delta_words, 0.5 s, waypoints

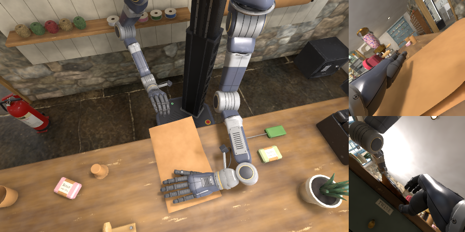R -45 699 402, 25 34 -91, 25 -93 -28, 48, tips 15 15 125, 21 78 126, 4 78 125, -12 79 121, -28 81 109. L 39 726 96, -47 88 -7, 87 47 14, 30, tips 55 -104 74, 27 -144 96, 4 -153 102, -17 -145 98, -40 -121 88. Camera 1608, 0 87 48, 100 0 0

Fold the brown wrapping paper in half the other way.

R right 9 near 23 tipaway 0 close 12t500507500i500494500m500495500r500495500l500495500 L right 0 close 1t500500500i500500500m501501500r500500500l499498497
